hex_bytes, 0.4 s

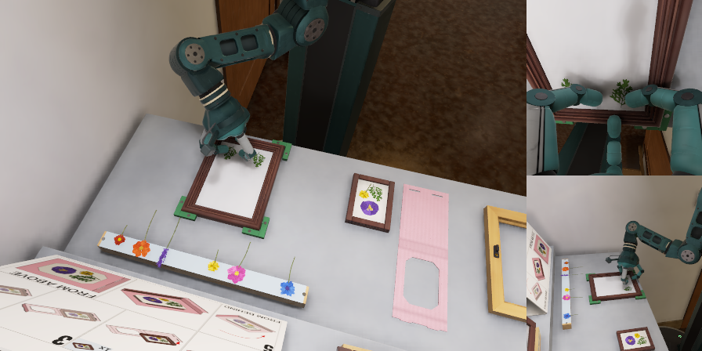R -60 705 533, 14 99 2, -65 8 76, 32, tips 0 -25 136, 21 12 134, -21 12 135. Base. Camera 714, 0 84 55, 100 0 0

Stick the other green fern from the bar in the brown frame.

8B46A16408849E1872B9A8008008007B87D87F78187F5802800800800
